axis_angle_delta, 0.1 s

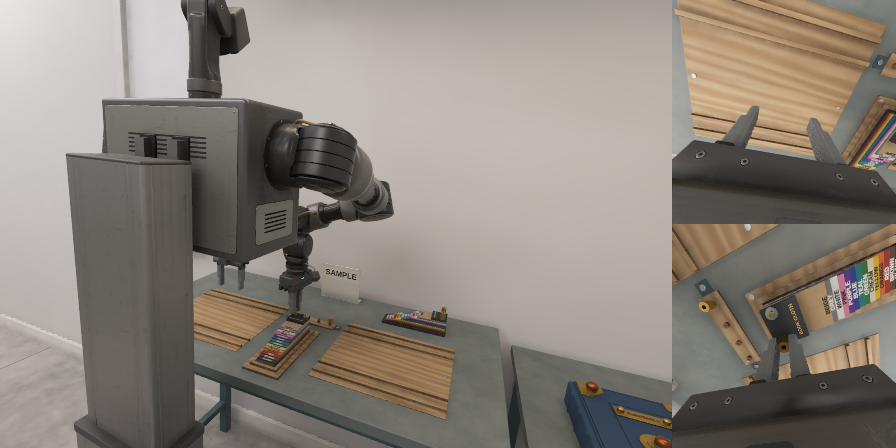R 401 -18 939, 0 0 -100, -99 11 0, 14. L 380 221 973, 0 0 -100, 6 -100 0, 68. Base. Camera -495 -549 1437, 89 41 -21, 43 -90 7

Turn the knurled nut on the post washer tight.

right position: 0.0 0.0 -0.1; rotation: 0.00 0.00 -1.00 30.0; gripper: 0.7
left position: 0.0 0.0 0.0
base: 0.0 0.0 0.0
